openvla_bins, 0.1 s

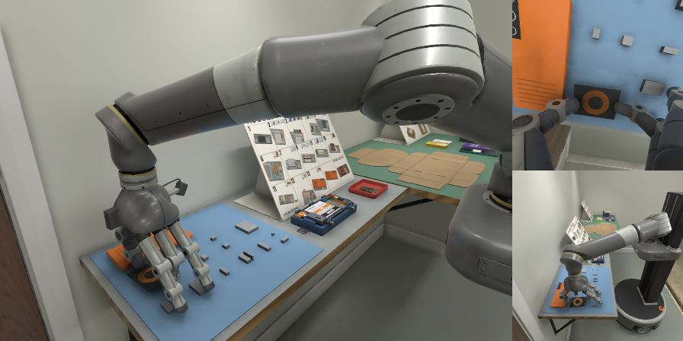R -197 190 555, 1 94 33, 82 19 -55, 57, tips 0 -42 167, 30 116 164, 0 38 165, -30 114 165. Base. Camera 1183, -1 -94 -33

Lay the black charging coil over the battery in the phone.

128 128 128 128 128 128 70 128 128 128 128 128 128 128 128 128 128 127 129 128 128 128
